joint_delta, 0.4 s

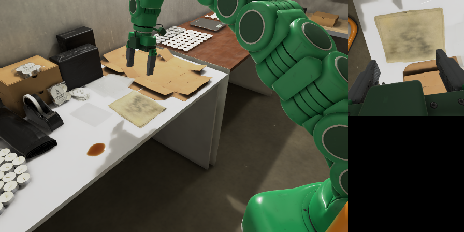R joints -39 20 7 8 6 30 -107, 690 435 933, -17 16 -97, 71 70 -1, 94. Camera -197 413 1398, 78 -9 -62, -12 -99 1

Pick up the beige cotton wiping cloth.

R508514455523439444599500
